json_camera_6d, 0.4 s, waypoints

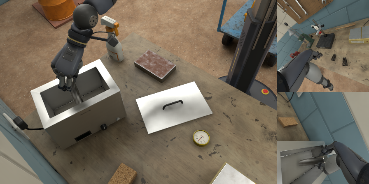R -222 -28 793, -24 58 78, -33 71 -62, 22, tips 16 27 124, 24 64 125, 7 64 125, -10 43 56, -22 42 51. L 602 -37 559, 10 58 81, -5 -81 58, 96, tips 15 12 123, 21 -106 124, 4 -106 125, -13 -107 122, -28 -104 102. Camera 827, -9 -58 -81
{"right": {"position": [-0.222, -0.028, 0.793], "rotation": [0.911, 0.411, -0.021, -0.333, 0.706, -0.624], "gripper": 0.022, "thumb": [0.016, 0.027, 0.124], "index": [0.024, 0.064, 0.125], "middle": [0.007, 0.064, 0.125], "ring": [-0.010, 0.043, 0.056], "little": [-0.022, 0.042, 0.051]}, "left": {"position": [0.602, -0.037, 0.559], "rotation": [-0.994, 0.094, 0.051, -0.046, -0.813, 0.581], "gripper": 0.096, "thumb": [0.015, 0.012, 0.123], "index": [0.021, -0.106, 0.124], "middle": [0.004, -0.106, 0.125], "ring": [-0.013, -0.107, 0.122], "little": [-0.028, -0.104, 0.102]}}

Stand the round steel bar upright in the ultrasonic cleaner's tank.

{"right": {"position": [-0.220, -0.030, 0.792], "rotation": [0.911, 0.412, -0.020, -0.333, 0.705, -0.626], "gripper": 0.007, "thumb": [0.017, 0.059, 0.111], "index": [0.021, 0.049, 0.119], "middle": [0.006, 0.048, 0.118], "ring": [-0.010, 0.042, 0.056], "little": [-0.021, 0.042, 0.051]}, "left": {"position": [0.604, -0.038, 0.559], "rotation": [-0.995, 0.092, 0.050, -0.046, -0.812, 0.581], "gripper": 0.096, "thumb": [0.015, 0.012, 0.123], "index": [0.021, -0.106, 0.124], "middle": [0.004, -0.106, 0.125], "ring": [-0.013, -0.107, 0.122], "little": [-0.028, -0.104, 0.102]}}
